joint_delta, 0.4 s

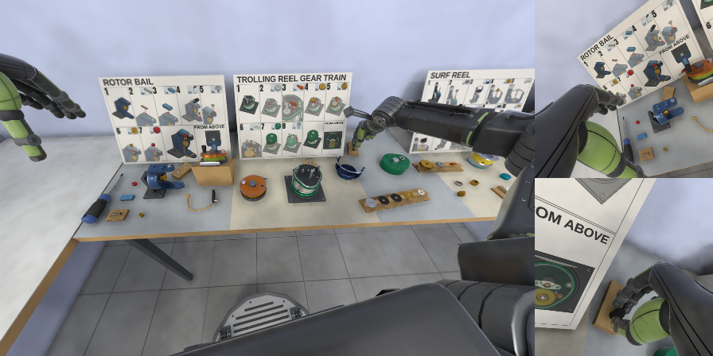R joints 106 63 -123 79 69 -49 59, 575 -492 44, 0 1 -100, 86 -51 -1, 9, tips 15 33 125, 24 57 126, 6 57 126, -9 40 62, -21 39 56. L joints 106 59 -59 115 86 -106 52, 416 260 329, 0 0 -100, -100 0 0, 96, tips 15 12 123, 21 -106 124, 4 -106 125, -13 -107 122, -28 -104 102. Torso joints 330. Base. Camera 98 -18 496, 64 -14 -76, -22 -98 0

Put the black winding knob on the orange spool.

R553513529533518430467491t501506498i500497499m500497499r500500499l500501499 B500500500
